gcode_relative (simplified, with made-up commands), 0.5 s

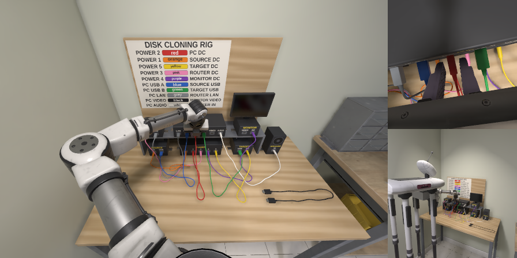R 828 98 185, 41 8 -91, 18 -98 0, 23. Base. Camera 255 14 672, 78 13 -61, 16 -99 0

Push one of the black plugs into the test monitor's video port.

G91 G1 X-49.0 Y-20.5 Z24.1 A0.0 B-0.1 C0.5 S39.3
M100 (base) -0.3 0.0 0.0
